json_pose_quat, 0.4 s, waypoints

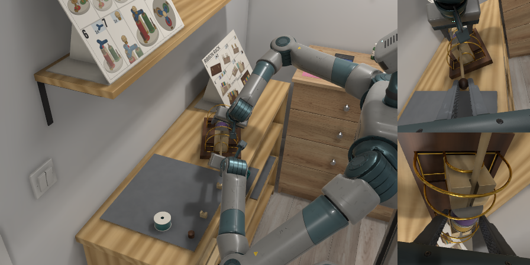R 660 -245 906, 47 -55 -70, 88 32 34, 72. L 576 -10 907, 45 -72 -53, -89 -31 -34, 21. Base. Camera 159 1148 1894, 33 -75 -57, -91 -40 0
{"right": {"position": [0.660, -0.245, 0.906], "rotation": [0.383, 0.579, 0.716, -0.072], "gripper": 0.072}, "left": {"position": [0.576, -0.010, 0.907], "rotation": [0.144, 0.663, -0.570, 0.464], "gripper": 0.021}, "base": [0.000, 0.000, 0.000]}

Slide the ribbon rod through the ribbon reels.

{"right": {"position": [0.644, -0.233, 0.948], "rotation": [0.380, 0.581, 0.716, -0.070]}, "left": {"position": [0.577, -0.010, 0.907], "rotation": [0.144, 0.662, -0.570, 0.465], "gripper": 0.000}}
